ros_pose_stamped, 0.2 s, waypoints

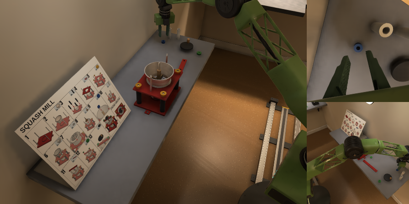R 1074 -221 52, 0 0 -100, -55 -84 0, 36. Base. Camera 247 839 855, 45 -53 -72, -76 -66 1
pose: {position: {x: 1.0737, y: -0.2212, z: 0.0519}, orientation: {x: -0.958, y: 0.287, z: -0.001, w: 0.002}}
gripper: {position: 0.0356}
base: {forward: 0.0000, left: 0.0000, turn_left: 0.000}

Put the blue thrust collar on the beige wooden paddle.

pose: {position: {x: 1.0764, y: -0.2249, z: 0.0488}, orientation: {x: -0.958, y: 0.287, z: -0.004, w: 0.002}}
base: {forward: 0.0001, left: -0.0005, turn_left: 0.000}
